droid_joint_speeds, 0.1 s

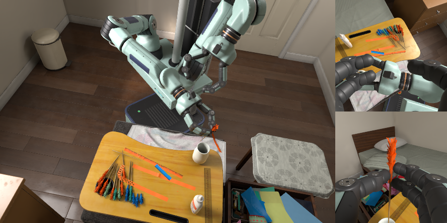R joints -35 73 55 86 41 -14 6, 272 590 557, -7 97 -24, 99 4 -13, 2, tips 0 -13 177, 15 12 178, -15 11 178. L joints 32 -35 -4 101 -23 89 47, 296 485 743, 57 1 -82, 35 -91 22, 54, tips 0 39 163, 15 -38 165, -15 -38 165. Torso joints 366. Camera 756 863 1325, -41 -45 -79, -81 58 9

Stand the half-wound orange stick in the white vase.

[-0.04, 0.22, 0.20, 0.06, -0.27, -0.32, -0.11, 1.00, 0.000, 0.000, 0.000, 0.000, 0.000, 0.000, 0.000, 0.000, 0.000, 0.00, -0.01, -0.01, -0.01, -0.01, 0.02, -0.01, 0.64, 0.000, 0.000, 0.000, 0.000, 0.000, 0.000, 0.000, 0.000, 0.000, -0.005]
